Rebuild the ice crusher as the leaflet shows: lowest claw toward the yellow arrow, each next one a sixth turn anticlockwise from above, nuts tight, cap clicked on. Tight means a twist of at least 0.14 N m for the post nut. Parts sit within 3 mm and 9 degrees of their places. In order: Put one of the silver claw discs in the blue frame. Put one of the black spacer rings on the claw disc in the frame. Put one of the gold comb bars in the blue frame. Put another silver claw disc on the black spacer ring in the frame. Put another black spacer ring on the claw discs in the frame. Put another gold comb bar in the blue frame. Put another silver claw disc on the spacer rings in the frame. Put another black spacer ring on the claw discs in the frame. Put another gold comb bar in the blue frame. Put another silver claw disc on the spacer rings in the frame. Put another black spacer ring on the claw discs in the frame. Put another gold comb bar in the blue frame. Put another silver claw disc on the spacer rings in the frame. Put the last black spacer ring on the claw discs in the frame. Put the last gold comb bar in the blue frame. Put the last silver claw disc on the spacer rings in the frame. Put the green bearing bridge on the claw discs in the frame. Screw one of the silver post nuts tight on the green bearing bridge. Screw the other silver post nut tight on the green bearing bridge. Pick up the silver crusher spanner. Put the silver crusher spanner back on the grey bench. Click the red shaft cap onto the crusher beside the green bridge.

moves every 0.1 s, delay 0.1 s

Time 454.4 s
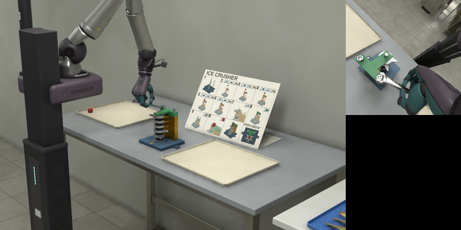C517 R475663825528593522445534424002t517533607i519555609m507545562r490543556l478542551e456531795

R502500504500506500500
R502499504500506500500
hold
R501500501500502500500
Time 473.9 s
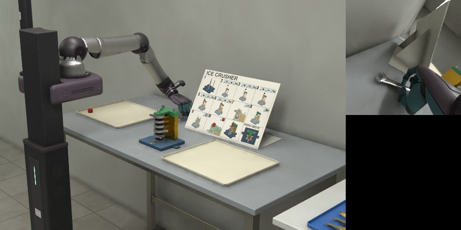C517 R522698891522596485560474424000t518538605i521559612m507545562r490544556l478542551e465595857

R497497502518501513500
R497497502518501513500
R497498502518501514500
R497498502517501514500
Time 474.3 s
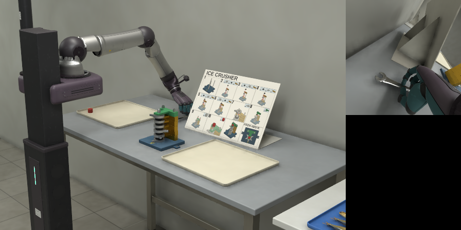C517 R520697893507600506560501420000t518538605i521559612m507545562r490544556l478542551e471588847

R497499502517501513500
R497499502516501512500
R497499502515501512500
R497499502515500511500
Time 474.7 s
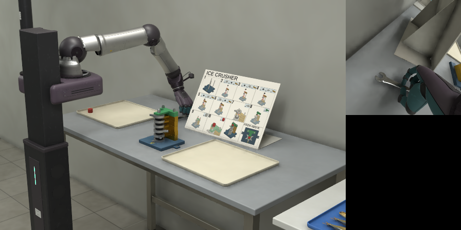C517 R518697895491596526557526422000t518538605i521559612m507545562r490544556l478542551e477586836

R498499502513500510500
R498499501511500508500
R499499500507500506500
R499499500504500503500
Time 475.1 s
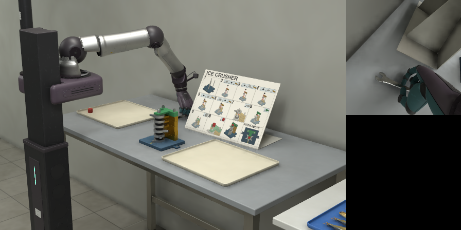C517 R518697896481589540553544428000t518538605i521559612m507545562r490544556l478542551e480587828

hold
hold
R499499499
Ri501494501
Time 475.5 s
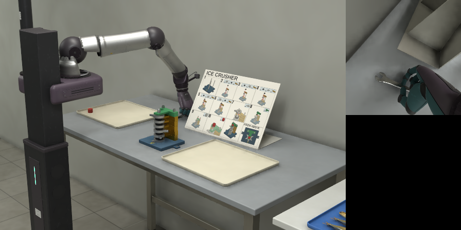C517 R517697897479588542552547429000t518538605i521559612m507545562r490544556l478542551e480587827

hold
hold
Ri501494500
Ri500494500
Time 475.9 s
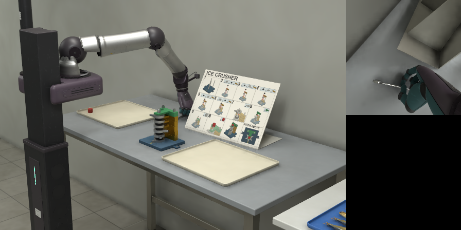C517 R517696896479588542552547428000t520544602i522554614m507545562r490544556l478542551e480587827

Ri499494500
Ri498494500
Ri499494500
Ri499494500
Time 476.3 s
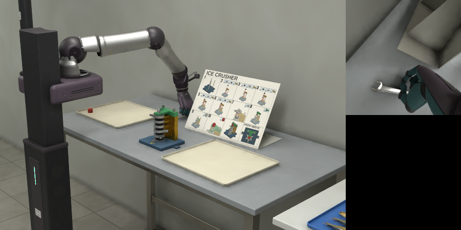C517 R517696896479588542552547428000t520544602i521549616m507545562r490544556l478542551e480587827

Ri499494500
Ri499494500
hold
Ri500496500
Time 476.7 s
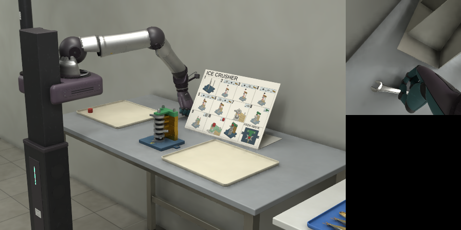C517 R517696896479588542552547428000t520543602i520546618m507545562r490544556l478542551e480587827

Ri500498501
R499498499i500499501
R498493497
R496486495500500498500
R490480490499498492500
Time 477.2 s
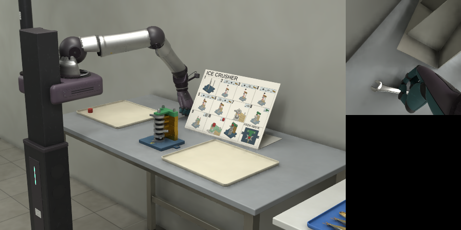C517 R517694896480589542553546428000t520544602i520547620m507545562r490544556l478542551e480585826

R484478486497496485500
R479480483496494479500e484451512
R477484482496493477500e479454521
R476489481496493477500
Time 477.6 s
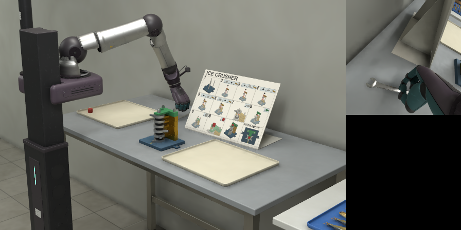C517 R512688890497593538565530431000t520544602i520547620m507545562r490544556l478542551e476569829

R476493480496493477500
R476497479496494478500
R477499479496494479500
R479499481498496485500
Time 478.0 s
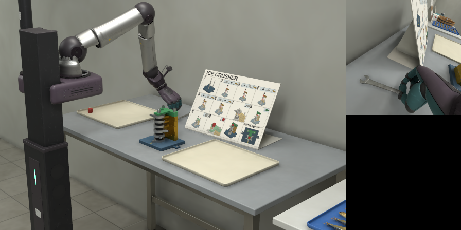C517 R503686882522592533577505436000t520544602i520547620m507545562r490544556l478542551e468561839

R484499484499497490500
R490499490
R496500494
hold
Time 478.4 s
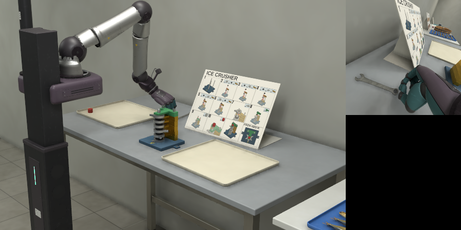C517 R500686879527590533578500438000t520544602i520547620m507545562r490544556l478542551e467561841

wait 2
Ri500499500
Rt501498504i501507504m500500501
Rt501483517i500524508m500499503r500499501
Rt497462523i497546506m500498507r500500503l500499501
Rt496454516i497542502m500500508r500499505l500499504
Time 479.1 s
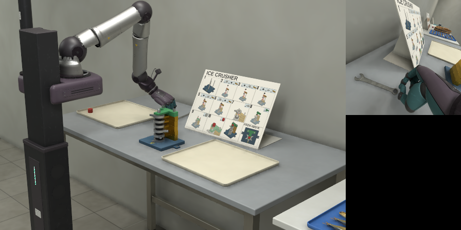C517 R500686879527591533578500438003t521535614i520562627m507544564r490543557l478542551e467561841

Rt497464505i495532496m500500506r500498507l501498507
Rt497480499i497517496m499500506r500498504
Rt498490498r499500502
Rm500500502r500500502l500500502
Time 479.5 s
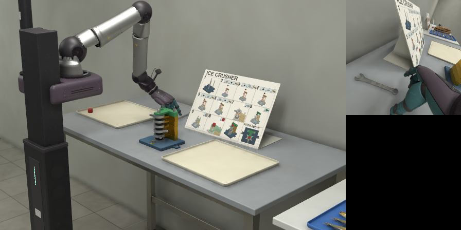C517 R500686879527591533578500438067t516491624i515603624m506544573r490541563l479540558e467561841

Rr500499503
hold
Rt500499500
Rt500505501i500491501
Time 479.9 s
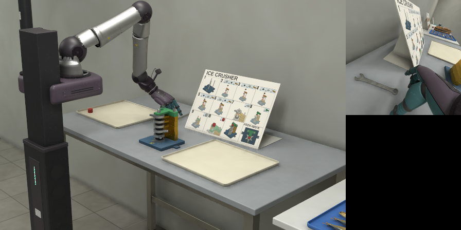C517 R500686879527591533578500438071t515488623i515605624m506544574r490540566l479540559e467561841

R500502500t500511501i500484501
R501504500t500514501i500485501
R502507501t500511500i500487500
R502508501500499500500t500506499i500487500
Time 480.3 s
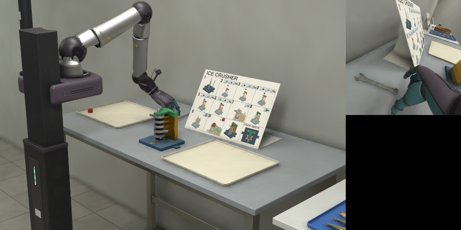C517 R500688879527591533578500438048t515503626i515587625m506544574r490540566l479540559e467562842

R502509502t500504498i500488500
R502508501t500511500i500488500
R503508502500499500500t500512500i500495500
R503508501t500512500i500495500
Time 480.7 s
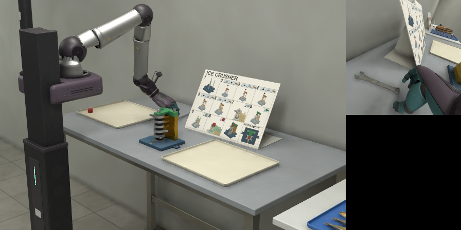C517 R501691880526591533579500438031t515512625i515573625m506544574r490540566l479540559e468565843

R502509501t500510500
R502508501t500501500i500496500
R502507501500499500500t500511498i501485497m500500498r500500498l500500499
R502506501t500503499i500497499m499500500r499500500l500499500
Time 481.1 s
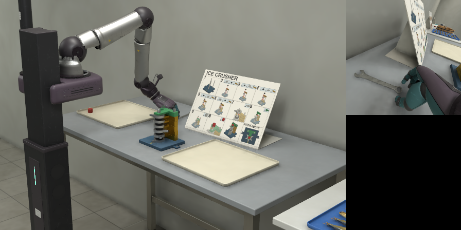C517 R502694881526591533580500439015t515523624i516563624m506544573r490540565l479540559e468568844

R502505500t501515497i502489497m500500498r500500498l500500499
R501504500t500498501i499509502m500500501r500500501l500500501
R501503500i499508502
R501503500
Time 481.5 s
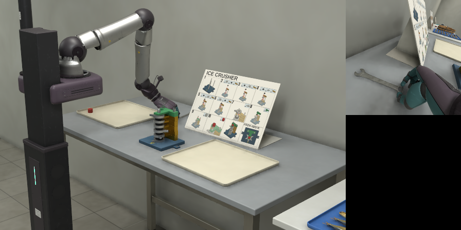C517 R503696882525591533580500440015t515525624i516568625m506544574r490540566l478539559e469570844

R501502500
R500502500
hold
hold
R500501500t500506500i500494500
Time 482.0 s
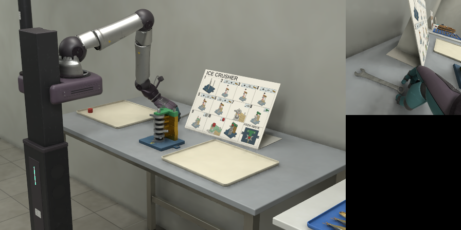C517 R503696882526591534580500440019t515523624i515570626m506544574r490540566l478539559e469570844

Rt500510500
Rt500505500
Rt499504500i500494500
Rt499499500i500498500
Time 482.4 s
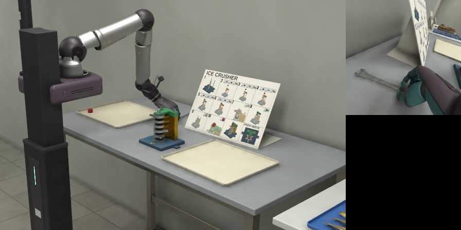C517 R504696882526591533580500440009t516530624i516565626m506544574r490540566l478539559e469570845

Rt499506499i500493498m500500499r500500499l501500499
R498501499t500512497i501487496m500500497r500500497l501500497
R499500499t500515496i502485495
R500496499i502487496m500500497r500500497
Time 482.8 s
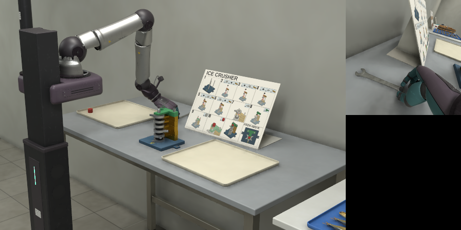C517 R503696882526591534580500440005t516532624i516561625m506544572r490540564l479539557e469570845

R501491500m500500497r500500497l501500498
R501484502498499502500t501512496i502490497m500500497l501500498
R502477504495499503500t501507498i501495499m500500497r500500497l500500498
R503470505492500506500t500503499i500498500m500500497r500500497l500500498
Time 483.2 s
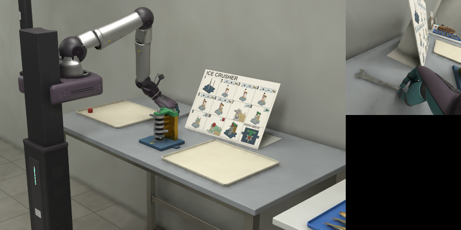C517 R504692883524592531580500440000t515536623i517557624m507544568r490540561l479540555e468566844

R503465506490500507500i500499500m500500497r500501498
R502462506489500509500i500497499l500501499
R500461505487500509500t500503500r500502499e495478488
R498460505487500510500t500502500i500499500m500500501r499502500
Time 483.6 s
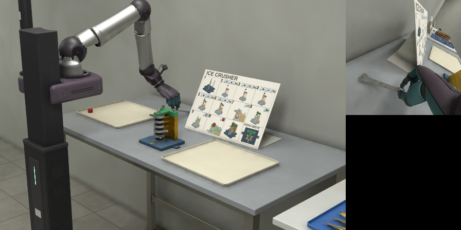C517 R504678885513598517580499440000t515536623i516556624m507544565r490541558l479540553e465557841

R496460504486500510500r499501501l500500501
R495461503487500510500t500496501i499505501m500500508r500499507l500499506
R493464502488500509500i499504501
R492467500489500509500
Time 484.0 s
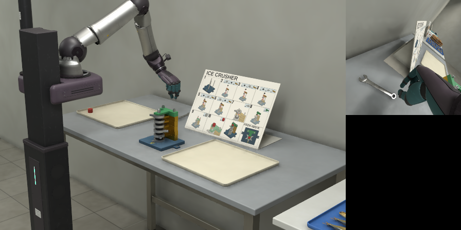C517 R502666886503600503580500440001t515535624i516559625m507544572r490541564l478539558e463551838

R491470500491500508500r500500502
R492475498492500506500m499500501
R492480498493500505500
R494486497494500504500
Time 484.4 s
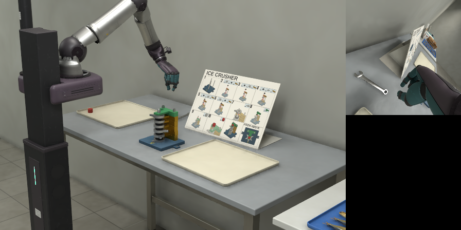C517 R499656885494599491580500440003t515533624i516560625m506544574r490541566l478539559e461548837

R496491497496500503500
R498495497
hold
hold
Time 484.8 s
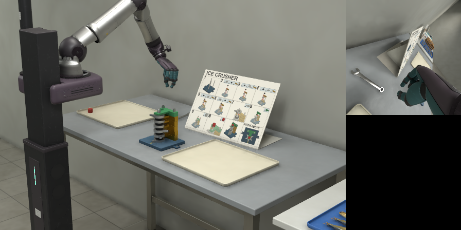C517 R498654884492599489580500440003t515533624i516560625m506544574r490541566l478539559e461548837

hold
R500509498t500494500i499506500
R501520497501500498500t500489500i499511500
R502535495502500497500
R503545494503499496500
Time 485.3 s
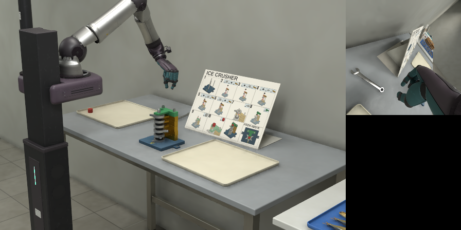C517 R498658884493599489580499440014t515526624i515567625m506544574r490541566l478539559e462551839

R504553493504499496500
R504556493504500496500i500501500
R503554493504500496500
R503549494503500496500
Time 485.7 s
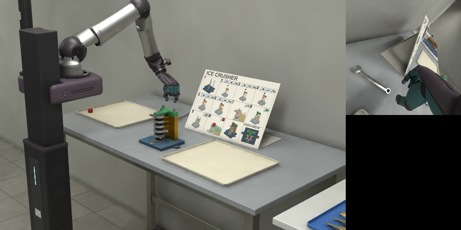C517 R500677882497600493580498440020t515523624i515571625m506544574r490541566l478539559e466561843

R503540495503500496500
R502532496
R501524497502500498500
R501518497
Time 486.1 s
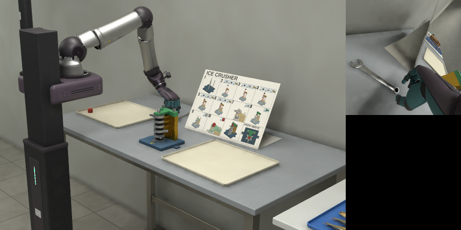C517 R501691881501600496580497440020t515522624i515571625m506544574r490541566l478539559e468570846

R501511498501500499500
R501507498501500499500
R500504498
R500503498
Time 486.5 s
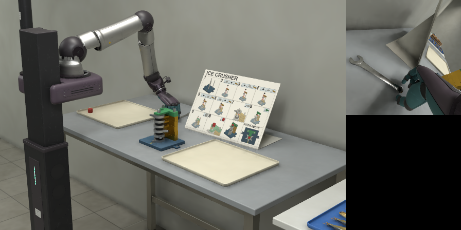C517 R502696881503600498580496440020t515522624i515571625m506544574r490541566l478539559e468572847

hold
hold
R500497499
R501493500
R503491502501500501500
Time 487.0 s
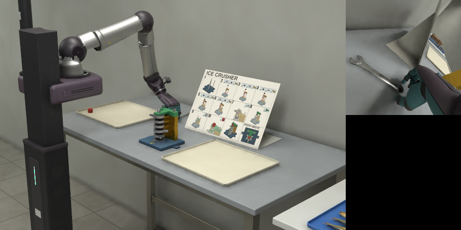C517 R502696881503600498580497440020t515522624i515571625m506544574r490541566l478539559e468572847

R505491505
R507494508501500501500
R508496509
R505499506
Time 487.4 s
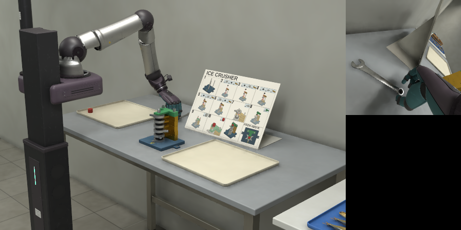C517 R504693883502600499580498440020t515522624i515571625m506544574r490541566l478539559e468572846

hold
hold
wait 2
Rt500496501i500505501
Rt500486502i499516502
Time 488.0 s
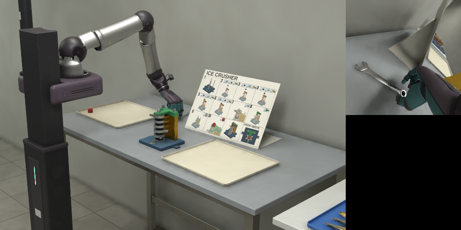C517 R505693884501600499580498440021t515522624i515572626m506544574r490541566l478539559e468572846

Rt500475501i500527500
Rt500473498i500527497
Rt501479496i501518496
Rt500488497
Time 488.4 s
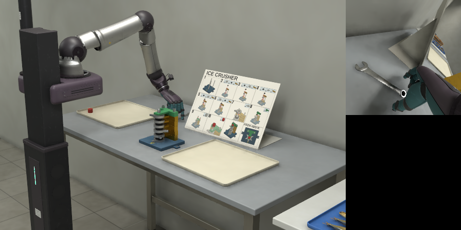C517 R505693884501600499580498440061t515496625i515600625m506544574r490541566l478539559e468572846

hold
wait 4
Rt500504501i499497501
Rt500516501i499482498
Rt501517499i500482497
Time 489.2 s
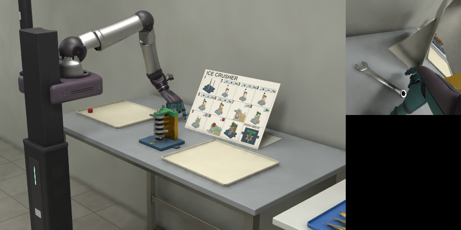C517 R505693884501600499580498440069t515490623i515603624m506544574r490541566l478539559e468572846

Rt500514496i500485492
Rt500511489i501488485
Rt500511484i501489487
Rt501510487i502490492
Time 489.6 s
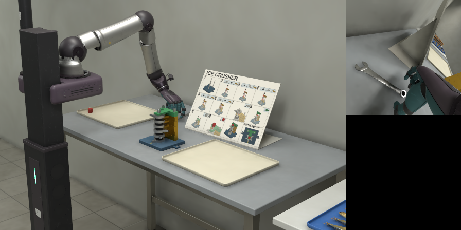C517 R505693884501600499580498440036t515510617i515579612m506544574r490541566l478539559e468572846

Rt501512492i501491498
Rt501510498i500495500
Rt501504499i501495500
hold
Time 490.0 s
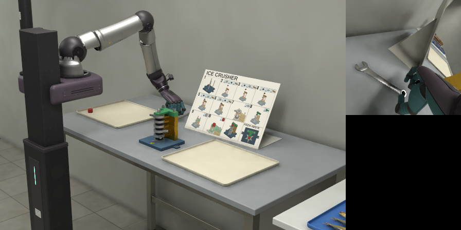C517 R505693884501600499580498440018t517523607i517570608m506544574r490541566l478539559e468572846

Rt500499500
Rt500501500i500499500
Rt500503500
Rt500500499i500499500
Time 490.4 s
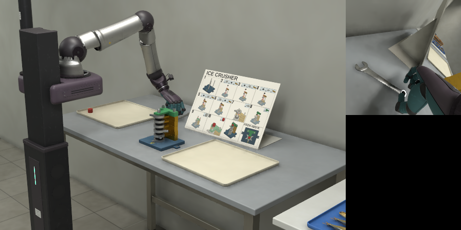C517 R505693884501600499580498440016t517525606i517567608m506544574r490541566l478539559e468572846

Rt500503499i500495498m501500499r500500499l501500499
Rt500500501i500499499m501500500r500500501l501500501
Rt500504500i500497499m500500499r500500499l500500499
Rt500501501i499502501m500500501r500500501l500500501
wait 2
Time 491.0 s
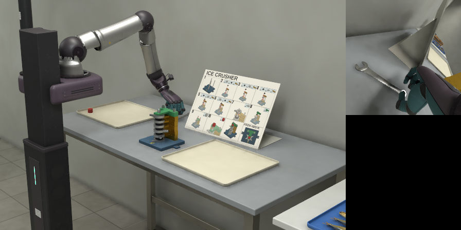C517 R505693884501600499580498440013t517527607i517566608m506544574r490541566l479539560e468572846

R500503499i500501500
R500508499
R500512499
R499513500
R499511500
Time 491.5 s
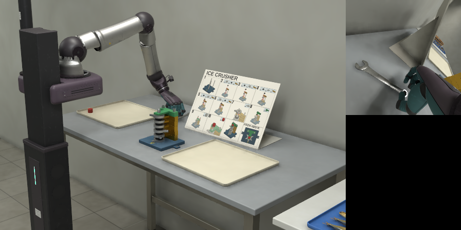C517 R505696884501600499580498440013t517527607i517567608m506544574r490541566l479539560e469575847

R499510499
R500508499
R500506499
R500504499
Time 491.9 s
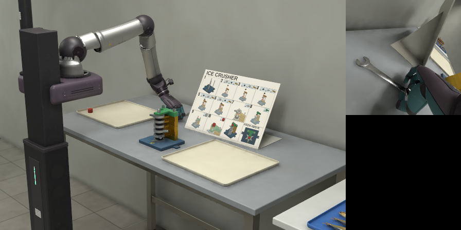C517 R505700884501600499580498440013t517527607i517567608m506544574r490541566l479539560e469578848

R499503499
R499502499
R499502499
hold
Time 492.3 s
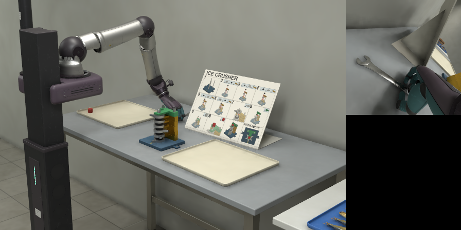C517 R505701884501600499580498440013t517527606i517567607m506544574r490541566l479539560e469578848

hold
R500501499t501505500i501495500
hold
hold
Ri500496500
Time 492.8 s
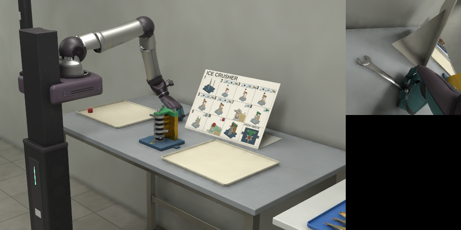C517 R505701884501600499580498440006t518532606i518562607m506544574r490541566l479539560e469579848

Ri500496501
Rt500501501i500496501
Rt500503501i500496501
Rt500504500i501495500
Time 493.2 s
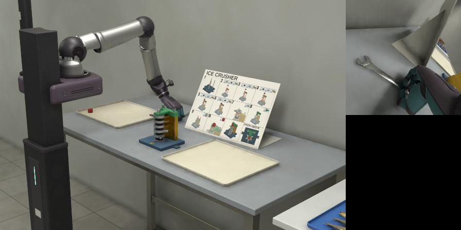C517 R505701884502600499580498440002t518534607i519557608m507544574r490541566l479539560e469579848

Rt500500499i500499500
Rt500502498i500498498m500500498r500500498l500500499
Rt500503498i500497498m500500497r500500497l500500497
Rm500500497
Rm500500497r500500497l501500497
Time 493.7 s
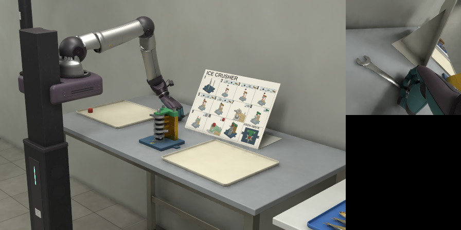C517 R505701884502600499580498440001t518534606i519557607m507544571r490541563l479539557e469579848

Rm500500497r500500497l501501498
Rm500500497l501501498
Rm500500497r500500497l500500498
hold
R499498499m500500497r500501497l500500498
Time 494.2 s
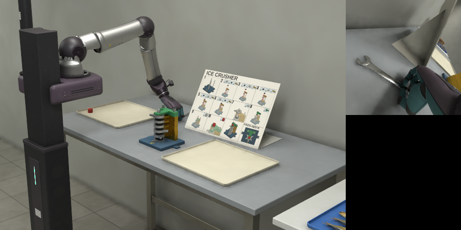C517 R505701884502600499580498440001t518534606i519557607m507544567r490540560l479540554e469579848

R499496499
R499492499
R500490499t501503499i501496498m500501499r499501499l500501499
R500488499
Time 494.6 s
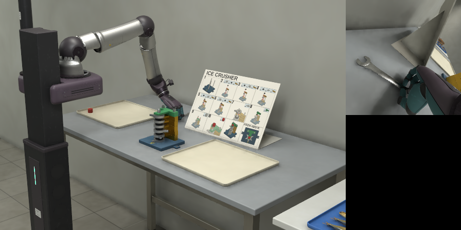C517 R505699884501600499580498440001t518534606i518557608m507544565r490542558l479540553e469577848

R501488500
R501488500
R501490500
hold
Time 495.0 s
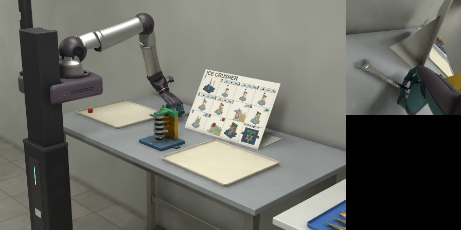C517 R505695885501600499580498440001t518534606i519556607m507545564r490542557l478541552e469574847

hold
hold
hold
R497499501t500506497i500495499
